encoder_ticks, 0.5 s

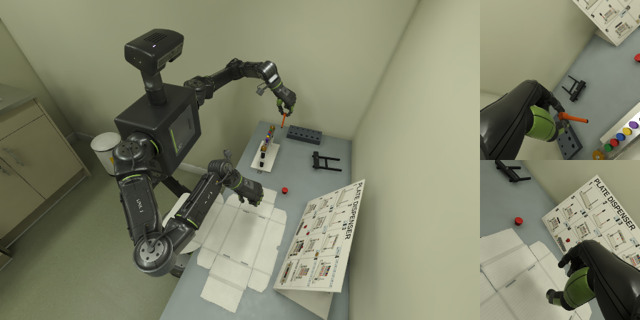R joints 77 48 -79 132 51 -80 64, 414 -104 172, 0 0 -100, 94 33 0, 28, tips 15 17 124, 15 76 125, 6 43 74, -10 40 66, -21 39 59. L joints 77 77 -55 122 70 -84 26, 443 349 283, 4 21 -98, -98 20 0, 2, tips 15 -36 124, 16 -61 125, 7 -45 63, -10 -42 56, -22 -42 51. Torso joints 424. Base. Camera 524 -580 897, -22 66 -72, 95 32 1
2923,2590,1153,3546,2633,1137,2778,28,15,17,124,15,76,125,6,43,74,-10,40,66,-21,39,59,2926,2921,1418,3434,2850,1090,2349,2,15,-36,124,16,-61,125,7,-45,63,-10,-42,56,-22,-42,51,424,0,0,2048

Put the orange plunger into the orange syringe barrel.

2923,2590,1152,3546,2633,1137,2778,27,15,16,124,15,77,125,6,43,74,-10,40,66,-21,39,59,2945,2883,1445,3595,2886,1020,2466,0,16,-45,121,17,-52,122,7,-45,63,-10,-42,57,-22,-42,51,424,0,0,2048
